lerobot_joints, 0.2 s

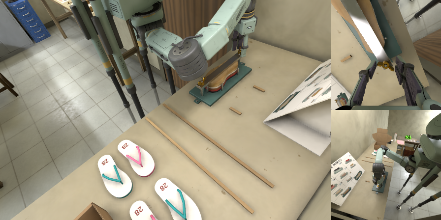R joints 23 99 -73 124 -73 99 -138, 518 244 103, 0 1 -100, -87 49 0, 49. Torso joints 618. Base. Camera 917 -437 632, -57 33 -76, 66 74 -17
{"j1.pos": 23.5, "j2.pos": 98.7, "j3.pos": -72.8, "j4.pos": 123.6, "j5.pos": -73.1, "j6.pos": 98.8, "j7.pos": -137.9, "grip.pos": 41, "t1.pos": 617.9, "forward.pos": 0.0, "left.pos": 0.0, "turn_left.pos": 0.0}

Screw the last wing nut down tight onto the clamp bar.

{"j1.pos": 22.3, "j2.pos": 95.6, "j3.pos": -71.1, "j4.pos": 123.5, "j5.pos": -74.7, "j6.pos": 102.2, "j7.pos": -164.5, "grip.pos": 41, "t1.pos": 617.9, "forward.pos": -0.1, "left.pos": -0.1, "turn_left.pos": 0.0}
